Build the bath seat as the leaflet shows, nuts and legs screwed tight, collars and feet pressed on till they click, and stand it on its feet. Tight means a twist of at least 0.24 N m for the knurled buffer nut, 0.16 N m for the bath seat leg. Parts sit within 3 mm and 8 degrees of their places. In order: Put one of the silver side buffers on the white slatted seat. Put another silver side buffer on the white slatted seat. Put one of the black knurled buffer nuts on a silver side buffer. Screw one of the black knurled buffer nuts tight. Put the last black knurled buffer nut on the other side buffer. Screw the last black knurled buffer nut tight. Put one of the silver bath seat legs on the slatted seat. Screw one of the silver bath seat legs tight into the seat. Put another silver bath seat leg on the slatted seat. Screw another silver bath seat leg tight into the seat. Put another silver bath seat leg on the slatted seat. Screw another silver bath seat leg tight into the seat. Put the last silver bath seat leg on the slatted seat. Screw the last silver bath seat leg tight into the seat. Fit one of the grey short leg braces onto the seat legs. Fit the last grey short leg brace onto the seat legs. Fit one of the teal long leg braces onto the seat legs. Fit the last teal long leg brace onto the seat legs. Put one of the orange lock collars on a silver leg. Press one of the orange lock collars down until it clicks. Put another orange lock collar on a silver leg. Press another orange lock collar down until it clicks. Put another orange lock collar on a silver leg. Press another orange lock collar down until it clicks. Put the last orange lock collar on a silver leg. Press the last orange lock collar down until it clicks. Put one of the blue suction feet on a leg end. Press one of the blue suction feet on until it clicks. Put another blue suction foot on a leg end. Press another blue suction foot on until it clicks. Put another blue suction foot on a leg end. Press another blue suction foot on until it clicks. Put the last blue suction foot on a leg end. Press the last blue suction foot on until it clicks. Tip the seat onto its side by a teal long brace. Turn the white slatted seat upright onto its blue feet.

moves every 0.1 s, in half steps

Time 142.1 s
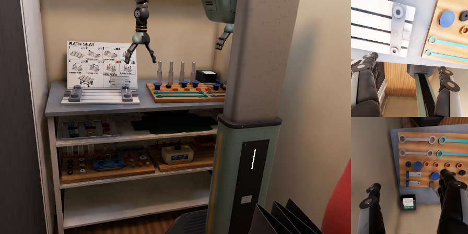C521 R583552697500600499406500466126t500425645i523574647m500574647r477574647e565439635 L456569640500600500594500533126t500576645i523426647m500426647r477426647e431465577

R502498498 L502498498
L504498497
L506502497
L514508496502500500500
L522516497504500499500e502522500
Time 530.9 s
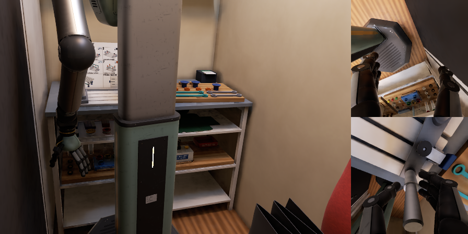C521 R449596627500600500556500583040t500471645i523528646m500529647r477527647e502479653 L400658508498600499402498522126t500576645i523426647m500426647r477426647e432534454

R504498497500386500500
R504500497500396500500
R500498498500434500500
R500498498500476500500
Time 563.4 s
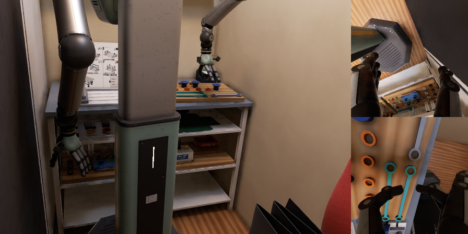C521 R549595662504600492549491414024t500478629i523599632m500520631r477602629e576476619 L400658508498600499402498522126t500576645i523426647m500426647r477426647e431534455

R626518519500530498500
R622524516498528498500
R608530516498524498500
R579534512500518500500
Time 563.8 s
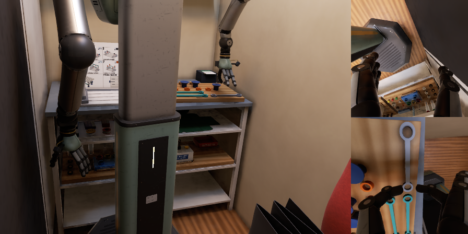C521 R575601666502599490531489405024t500478629i523599632m500520631r477602629e576478619 L400658508498600499402498522126t500576645i523426647m500426647r477426647e431534455

R550536507502512500500
R525526502502506498500
hold
R500500498
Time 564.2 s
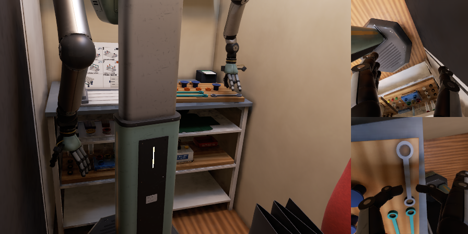C521 R583607667502599489525489404024t500478629i523599632m500520631r477602629e573481622 L400658509498600499402498522126t500576645i523426647m500426647r477426647e431534455

hold
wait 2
R498498498
R493498497
hold
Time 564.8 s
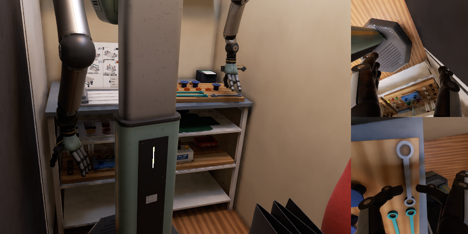C521 R582607667502599490525490404024t500478629i523599632m500520631r477602629e573481622 L400658509498600499402498522126t500576645i523426647m500426647r477426647e431534455

hold
hold
R500514498500502500500
R500530498
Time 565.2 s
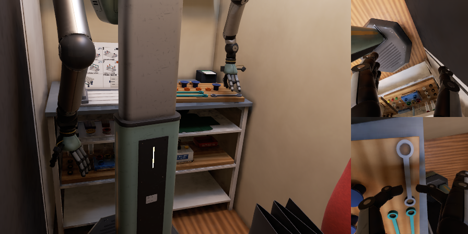C521 R582609667502599490524490404024t500478629i523599632m500520631r477602629e572481623 L400658508498600499402498522126t500576645i523426647m500426647r477426647e431534455

R497538496
R498536498
R500530498
R500522498
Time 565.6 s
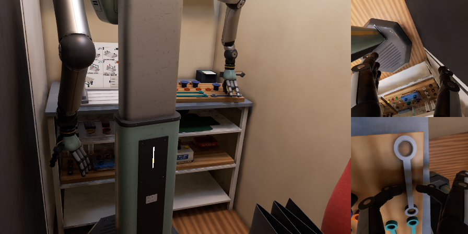C521 R582617667502599489524489404024t500478629i523599632m500520631r477602629e568486626 L400658509498600499402498522126t500576645i523426647m500426647r477426647e431534455

R498510498
hold
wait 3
R500496498
R502496498
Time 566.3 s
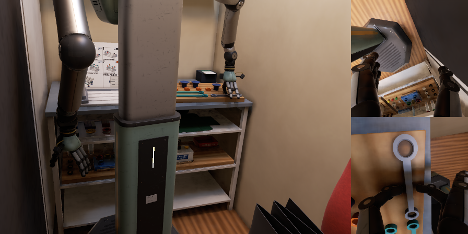C521 R582618667502599490524489404024t500478629i523599632m500520631r477602629e567487627 L400658508498600499402498522126t500576645i523426647m500426647r477426647e431534455

hold
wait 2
Rt500503500i500503497m500497500
Rt500505500m500495500
hold
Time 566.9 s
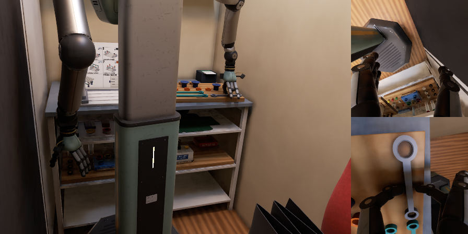C521 R582618667502599490524489404019t500481629i523599632m500517631r477602629e567487627 L400658508498600499402498522126t500576645i523426647m500426647r477426647e431534455

Rt500504500m500495500
Rt500503500m500495500
Rt500503500m500495500
Rt500503500m500495500
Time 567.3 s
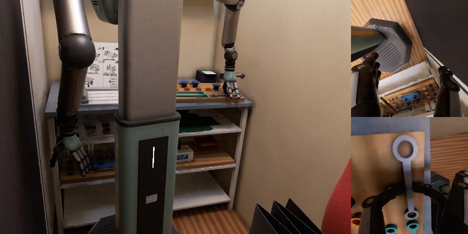C521 R582618667502599490524489404010t500484629i523599633m500512631r477602629e567487627 L400658508498600499402498522126t500576645i523426647m500426647r477426647e431534455

Rt500499500m500499500
Rt500505496i500502498m500491494r500498502
Rt500511492i500499500m500482487r500496504
Rt500516489i500496503m500476482r500494505
Rt500515490i500495504m500478484r500494505
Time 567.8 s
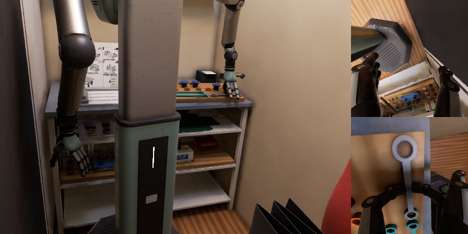C521 R582618667502599490524489404008t500485629i523593637m500511629r477598633e567487627 L400658508498600499402498522126t500576645i523426647m500426647r477426647e431534455

R498490498t500516490i500496503m500476484r500494505
R498478498r500494505
R500470498t500516489i500498501r500493505
R499470496
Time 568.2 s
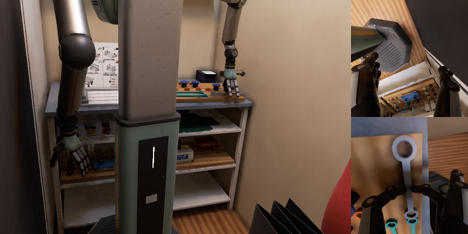C521 R582614667502599490524490404008t500485629i523590639m500510630r477591639e569485625 L400658509498600499402498522126t500576645i523426647m500426647r477426647e431534455

R500478498i500498501
R498490498i500496503r500496502
Ri500495503r500495503
hold
